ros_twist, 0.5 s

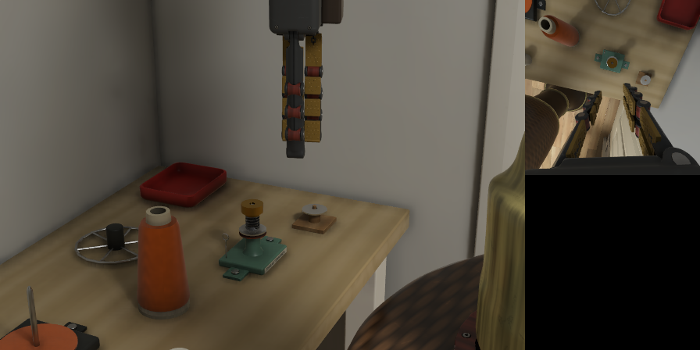R 482 -292 167, 0 -1 -100, 50 -87 1, 42. Base. Camera -81 457 496, 59 -71 -38, -77 -63 -1

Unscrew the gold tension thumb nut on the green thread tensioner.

twist: {linear: {x: 0.070, y: 0.036, z: -0.043}, angular: {x: 0.00, y: 0.00, z: -1.33}}
gripper: {position: 0.042}
cmd_vel: {linear: {x: 0.000, y: 0.000}, angular: {z: 0.000}}
